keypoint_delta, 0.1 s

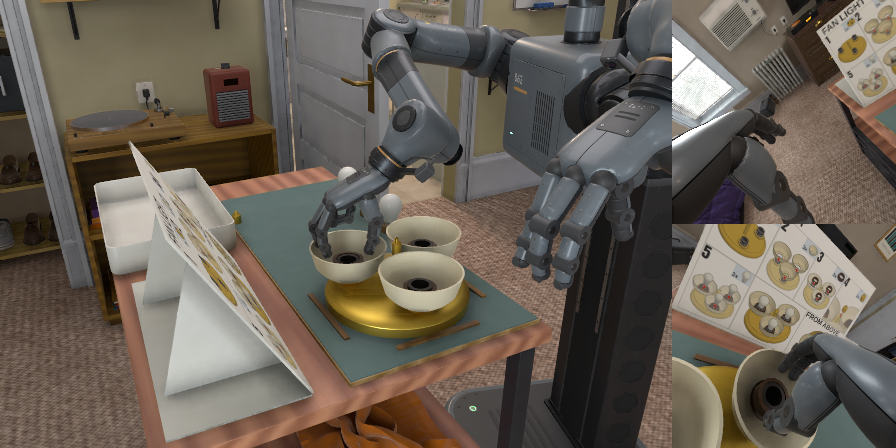R 4 420 838, -6 100 -1, -100 -6 -8, 52, tips 17 11 124, 27 80 124, 6 81 124, -13 40 63. L 218 241 474, 0 100 0, 88 0 47, 96, tips 17 13 122, 29 -106 123, 6 -107 125, -18 -107 121. Camera 518, -1 41 91, 100 3 0

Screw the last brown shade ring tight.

R499500503487500525516501465t500500500i500500500m500500500r500500503 L500500500
